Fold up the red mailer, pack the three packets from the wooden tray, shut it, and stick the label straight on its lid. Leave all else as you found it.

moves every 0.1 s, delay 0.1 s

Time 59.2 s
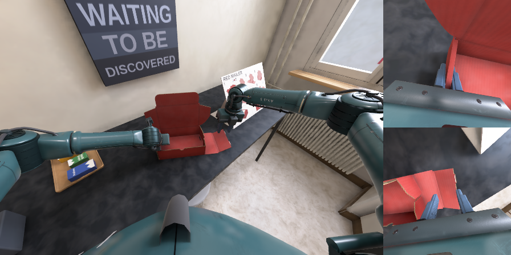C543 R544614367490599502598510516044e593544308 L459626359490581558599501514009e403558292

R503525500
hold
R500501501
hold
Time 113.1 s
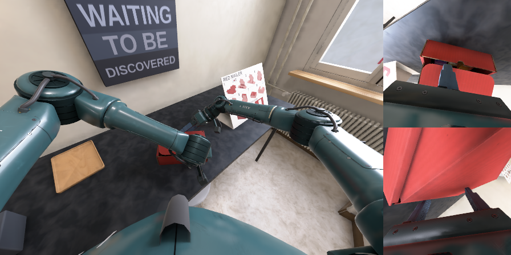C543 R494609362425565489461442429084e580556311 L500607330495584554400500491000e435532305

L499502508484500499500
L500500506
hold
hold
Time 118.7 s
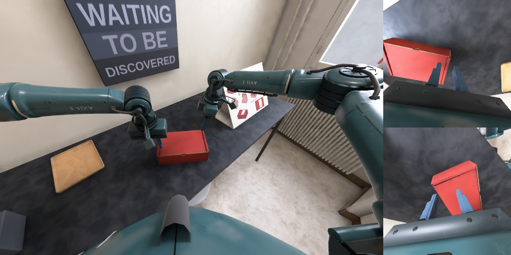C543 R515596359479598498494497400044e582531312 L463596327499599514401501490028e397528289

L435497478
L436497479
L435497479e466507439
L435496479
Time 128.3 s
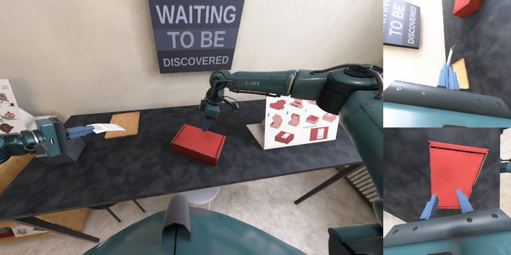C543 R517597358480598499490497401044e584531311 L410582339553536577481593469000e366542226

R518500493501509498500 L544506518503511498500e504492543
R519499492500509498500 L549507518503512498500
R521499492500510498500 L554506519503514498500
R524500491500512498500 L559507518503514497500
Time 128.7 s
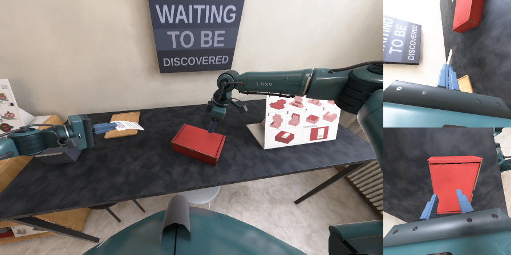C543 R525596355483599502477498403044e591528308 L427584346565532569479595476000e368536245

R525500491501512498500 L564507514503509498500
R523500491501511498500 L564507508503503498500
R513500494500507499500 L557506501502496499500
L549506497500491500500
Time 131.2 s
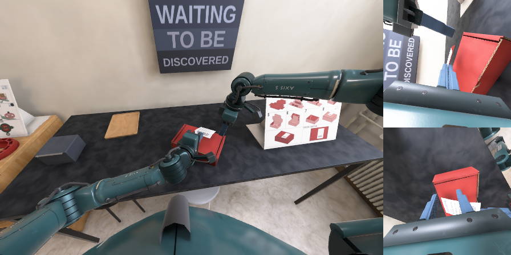C543 R536596351487599506459500409044e600527302 L509596343539529588488596474000e418595276

R466506515497500492500 L497516497494499502500
R460510514497500492500 L500519500493500503500
R466514509497500494500 L500521500493500503500
R477517505498500496500e467505511 L501519500493500503500
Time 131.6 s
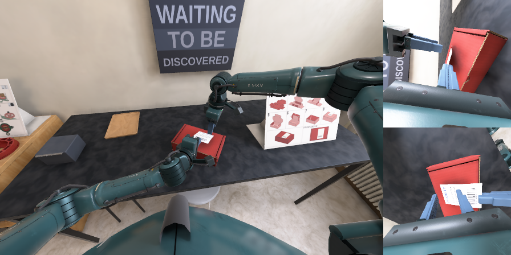C543 R523599356497600501459500409044e585527310 L508602342536537585485593466000e417596275

R486519502e479506507 L500518500493500503500
R493519500500500499500e489508504 L500514500494500503500
R498518499 L500510499496500502500
R500516499 L500505500
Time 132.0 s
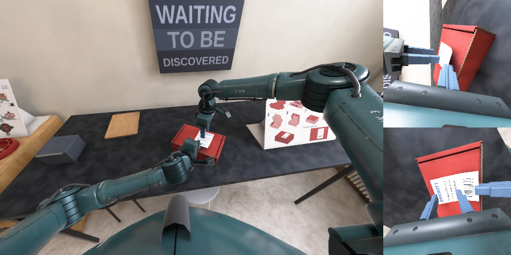C543 R518607357500600499459499409044e575530314 L508609342534546582482589458000e418596276

R500513500
R500511500
R500508500
hold
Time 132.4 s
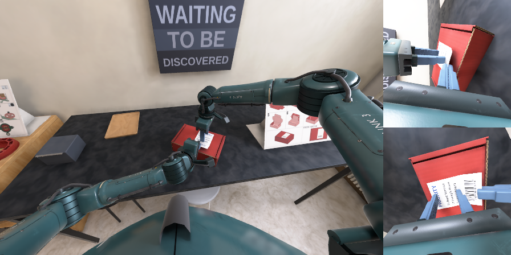C543 R518612357500600500459500409044e574534314 L507610342534547581481588457000e418596276

R501504500500500500500
hold
hold
L500499500499501500510
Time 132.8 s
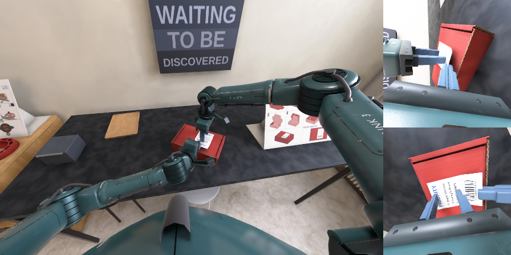C543 R518612357500600501459501409044e574534314 L508610342534547582481588457000e419596276

L500497499500501499509
L496494491500500499500
L490489482
L478482478498500501500
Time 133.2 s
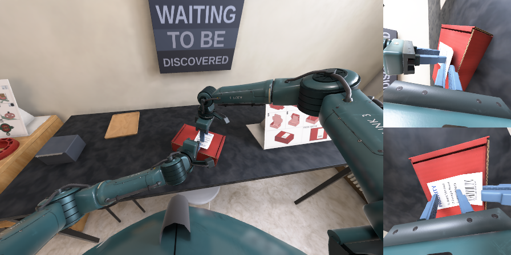C543 R518612357500600501459501409044e574533314 L507608339535547581482588457008e418596276

R500503499 L466480481497501502500
R498496495 L457482493496501502500
R497490491 L452487506496501502519
R496492489 L451489514496501502500
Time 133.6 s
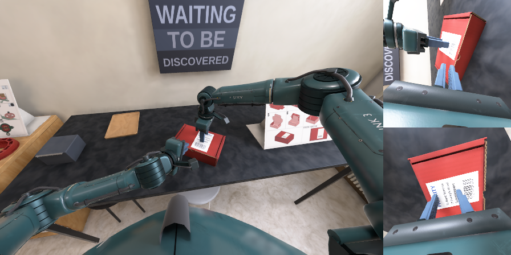C543 R517611355500600500459500409044e574533314 L492601334535551579479586453008e405591272

R496500490 L450489515496501502500
R497508495 L450490516496500502500
R499511498 L453491515496500501500
R500508500 L470494510
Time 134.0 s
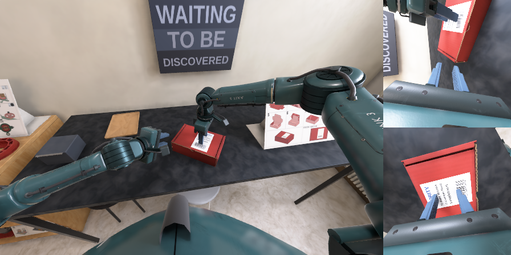C543 R516611352500600500459500409044e575532314 L471596340534556576477583449027e388579267

R500502499
R498495495 L500501501
R496489490
R495492489
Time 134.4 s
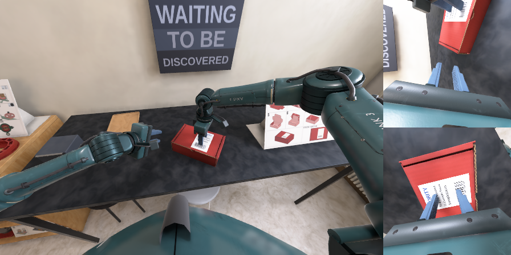C543 R515611351500600500459500409044e575532314 L466595341534557575477582448027e383574264

R496501491
R498509495
R499511498 L500500500
R500507500
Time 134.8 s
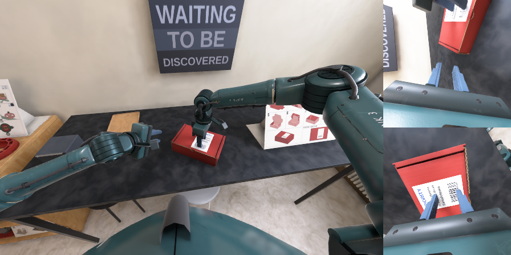C543 R514612348500600500459500409044e575532314 L466595341534557575477582448027e384574264

hold
hold
R502484498
R506467495
R514462486
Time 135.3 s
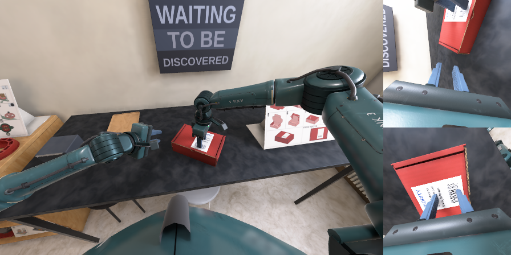C543 R514610347500600500459500409044e576531314 L466595341534557575477582448027e384574264

R522470477
R527475472
R528477470e533482481
R528478469
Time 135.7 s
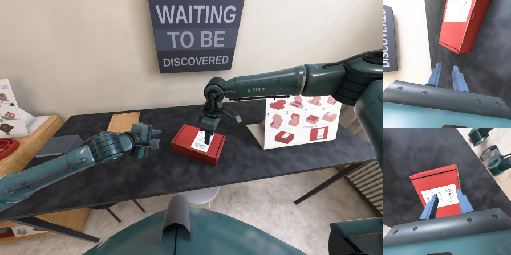C543 R522597339500600501459500409044e587523308 L466595341534557575477582448027e383574264

R526480471
R517487482
R507496493
hold
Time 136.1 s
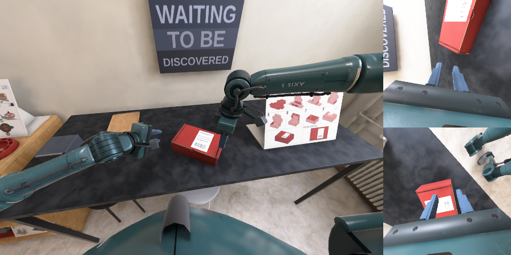C543 R532589328500600501459501409044e599518301 L466595341534557575477582448027e383574264

hold
hold
hold
hold
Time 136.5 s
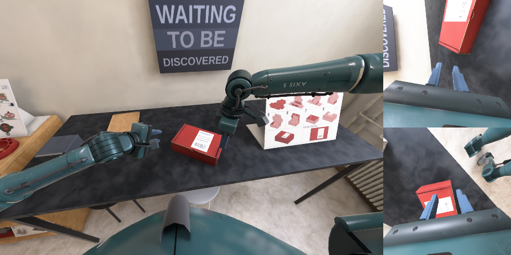C543 R532589328500600500459500409044e599518300 L466595341534557575477582448027e383574264

hold
hold
hold
hold
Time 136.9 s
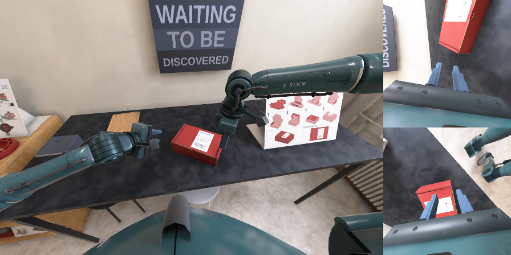C543 R532589328500600500459500409044e599518300 L466595341534557575477582448027e383574264

done
